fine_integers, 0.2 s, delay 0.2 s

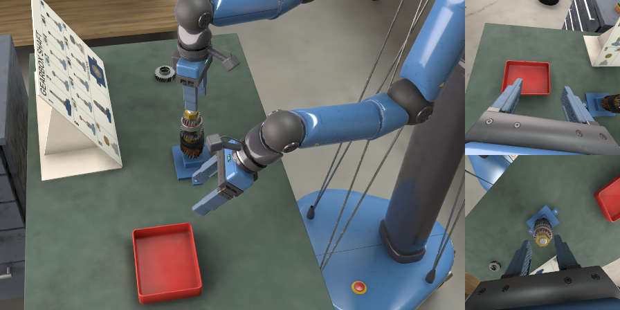R 583 59 217, 0 0 -100, 50 87 0, 44. L 616 308 187, 66 -11 -74, -17 -99 -1, 74. Base. Camera 757 1118 1155, -17 -67 -72, -98 21 3
58309,5886,21692,-8068,-30344,34,4419,61623,30759,18720,28708,-2524,11013,7400,0,0,0

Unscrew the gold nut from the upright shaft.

58103,6057,21802,-8073,-30376,55,4419,61399,30921,18806,28675,-2517,11059,7400,706,-412,-90
